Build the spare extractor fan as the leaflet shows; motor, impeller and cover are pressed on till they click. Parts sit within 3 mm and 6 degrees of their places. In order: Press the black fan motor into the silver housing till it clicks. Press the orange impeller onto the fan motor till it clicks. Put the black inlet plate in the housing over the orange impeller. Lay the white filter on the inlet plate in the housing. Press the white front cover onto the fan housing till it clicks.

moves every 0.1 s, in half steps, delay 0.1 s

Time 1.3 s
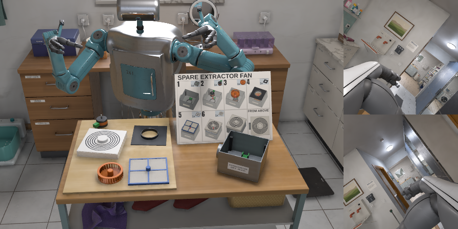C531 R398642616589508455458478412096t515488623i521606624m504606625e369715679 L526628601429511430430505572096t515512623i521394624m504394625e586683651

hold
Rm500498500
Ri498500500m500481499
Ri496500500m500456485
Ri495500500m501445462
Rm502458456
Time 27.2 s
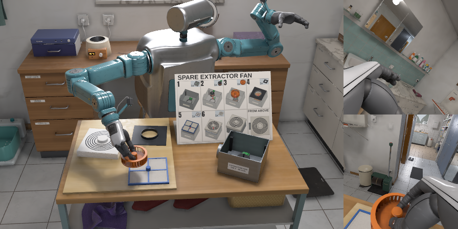C531 R474704516552585500499500400007t515531624i515562625m507545563e406674599 L637628651504511401400505497096t515512623i521394624m504394625e641683729

R624472494500486500500t501510497i501491497
R623474499498486501500
R622476505498486501500i501490497e571486448
R626478510500486500500e575484453
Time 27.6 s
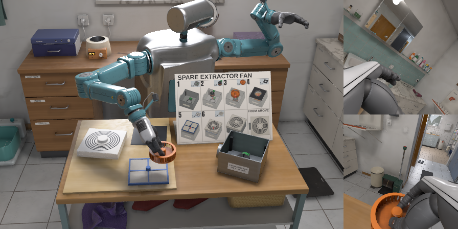C531 R500699516551586505510500400007t515532624i515563625m507545563e421671587 L637628651504511401400505496096t515512623i521394624m504394625e641683729

R625482515500486500500e575482460
R624486521500486500500e578484465
R622488528500486500500e579488469
R622492532500486500500e582492473
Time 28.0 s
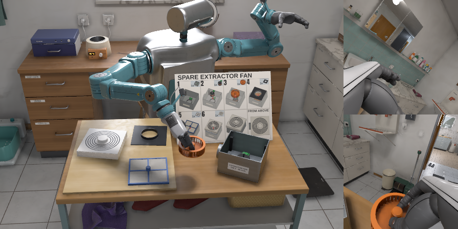C531 R526695520550586511520501402007t515532624i515563625m507545563e437668580 L637628651504511401400505497096t515512623i521394624m504394625e641683729

R622494535499486498500e585488478
R620496539497486500500
R616496544498486501500
R615504550500486500500
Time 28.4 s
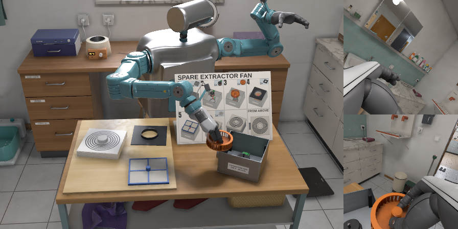C531 R551695529548586515530500405007t515532624i515563625m507545563e455666576 L637628651504511401400505497096t515512623i521394624m504394625e641683729

R609510547500486500500
R595522542500488500500e571504503
R568532532500492500500e554504503
R537534517e524512502
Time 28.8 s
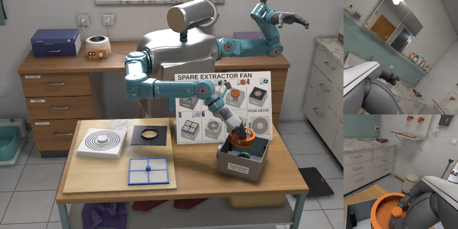C531 R571699538546587520538501408007t515532624i515563625m507545563e471667576 L637628651504511401400505497096t515512623i521394624m504394625e641683729

R515526507499498498500
hold
R500502500
hold
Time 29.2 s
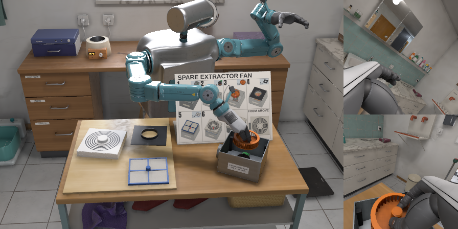C531 R573702539546586520539500408007t515532624i515563625m507545563e472669576 L637628651504511401400505497096t515512623i521394624m504394625e641683729

hold
R497516500
R496534501499500498500
R496552501
R498556501499500498500
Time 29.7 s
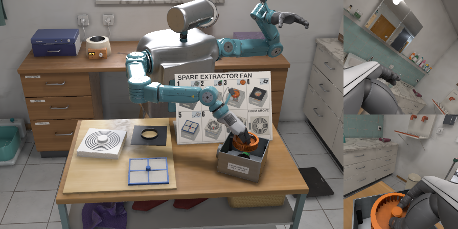C531 R572707539547586519539499408007t515532624i515563625m507545563e470672576 L637628651504511401400505497096t515512623i521394624m504394625e641683729

R500546500499500498500
R500530500
R500518500
R500516500
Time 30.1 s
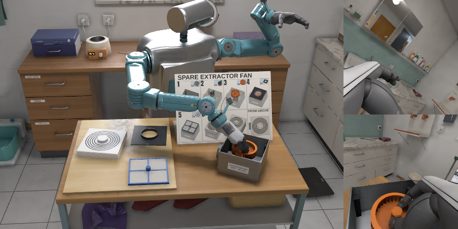C531 R572715539548586519539498408007t515532624i515563625m507545563e470676576 L637628651504511401400505497096t515512623i521394624m504394625e641683729

hold
hold
hold
hold
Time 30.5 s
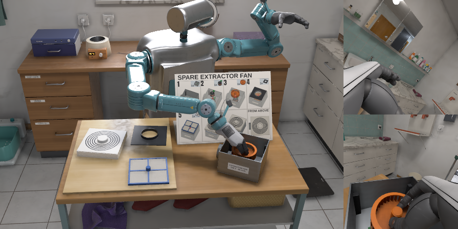C531 R572717539548586519539498408007t515532624i515563625m507545563e470677576 L637628651504511401400505497096t515512623i521394624m504394625e641683729

hold
R500502500
R500506500
R500510500
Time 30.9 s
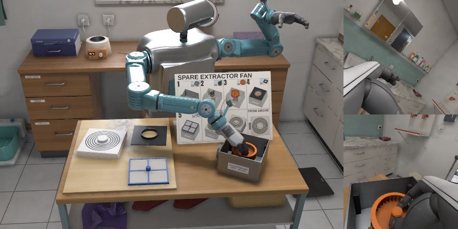C531 R572717539548586519539498408007t515532624i515563625m507545563e470677576 L637628651504511401400505497096t515512623i521394624m504394625e641683729

R500512500
R500512500
R500510500
R500510500e500498500
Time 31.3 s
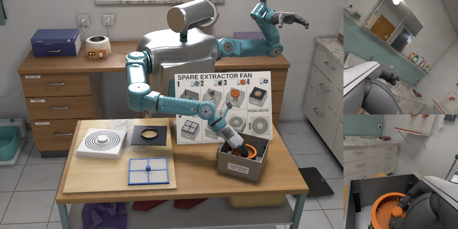C531 R572720539548586519539498408007t515532624i515563625m507545563e470678576 L637628651504511401400505497096t515512623i521394624m504394625e641683729

R500514500
R500516500t501511497i502487496
R500520500t500513496i502485495
R498524501t500516495i503483494
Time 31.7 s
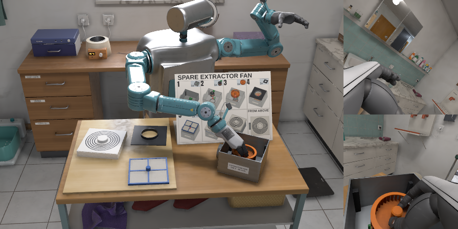C531 R572720539549585518539498408007t516532624i515562625m507545563e470678576 L637628651504511401400505497096t515512623i521394624m504394625e641683729

R498526501t500518494i503481493
R498530501t500520493i503480492
R500534500t500521493i504479492
R498536501t501522492
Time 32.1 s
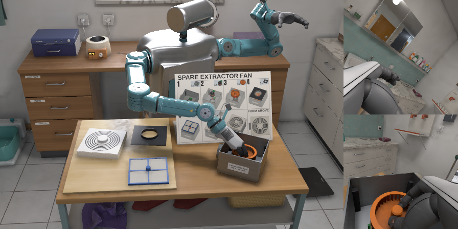C531 R572721539549585518539497408006t518532624i516561624m507545563e470679576 L637628651504510401400505497096t515512623i521394624m504394625e641683729

R501540502
R501544502
R501546502
R502504496500500500500
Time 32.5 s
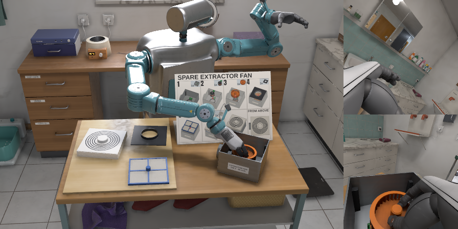C531 R572721539550585518539496408006t519533623i517562625m506545563e470680576 L637628651504510401400505497096t515512623i521394624m504394625e641683729

hold
hold
hold
hold
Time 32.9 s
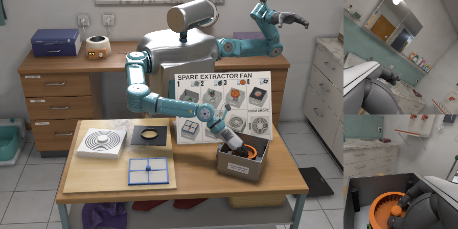C531 R572721538550585518539496408006t518531624i517561624m507545563e469680576 L637628651504511401400505497096t515512623i521394624m504394625e641683729

hold
R502506499t500522492i502482493
R502504499t500511497i501491497
R501500502t500499500i500499500
Ri500501500
Rt500498500i500501500
Rt500498500i500502500
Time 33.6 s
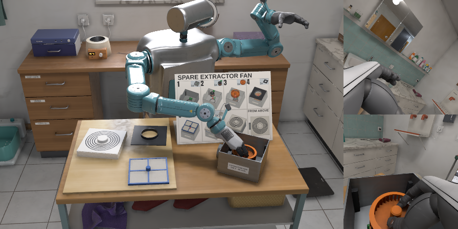C531 R572721538550585518539496408010t518529624i517563625m507545563e469679576 L637628651504511401400505497096t515512623i521394624m504394625e641683729

Rt500497500i500503500
Rt499493500i500508500m500499505
Rt498494500i499508500m500499506
Rt497495500i498505500m500500506
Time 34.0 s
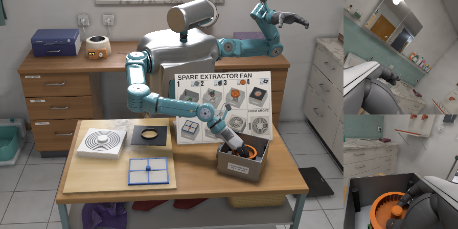C531 R573721538550585518539496408016t518526624i517570625m507544566e469679576 L637628651504511401400505497096t515512623i521394624m504394625e641683729

Rt497494501m500500503
Rt497493501i499503501m500499506
Rt497492501i499503501
Ri499504501m500500502
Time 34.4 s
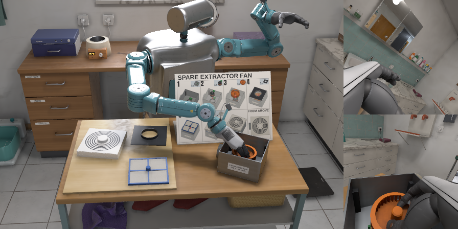C531 R573721538550585518539496408016t517525624i516570625m507543573e469679576 L637628651504511401400505497096t515512623i521394624m504394625e641683729

Rt496491500m500500501
Ri499504500
Rt496490500
Rt496489500
Rt497495501i499501500
Rt499506499i501493499m500500499
R494496499t500515496i502485496m500500497
R496482498t501521494i503479494
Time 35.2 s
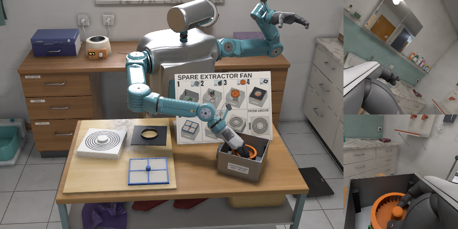C531 R572720539549585518539497408008t516530623i516563624m507543573e469679576 L637628651504511401400505497096t515512623i521394624m504394625e641683729

R499464498t499495501i499505501m499500502
R502442499t499493502i499507502m499500502
R498448501t500493502i499509502m500500502
Rt501496501i500504501m500501501 L500502500
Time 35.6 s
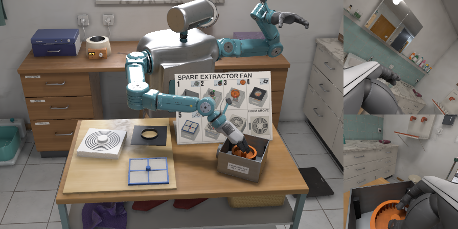C531 R572712539550585517539496408016t514525625i515569626m506543573e469676576 L637628651504510401400505497096t515512623i521394624m504394625e641683729

Rt501500500i500500499
Ri500498499
Ri500499500
R500494500t500497499i500504500
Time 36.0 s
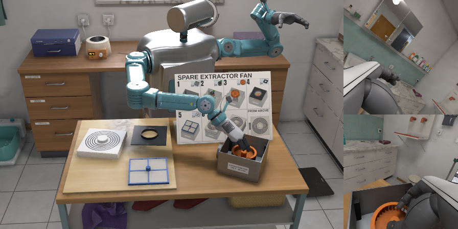C531 R572712539550585518539496408016t515525625i515569625m506544574e469676575 L637628651504511401400505497096t515512623i521394624m504394625e641683729

R500478500t500491500i500509500
R492458503t500486500i500514500
R471442514502496496500t500483500i500517500
R442446525502494493500t500482500i500518500
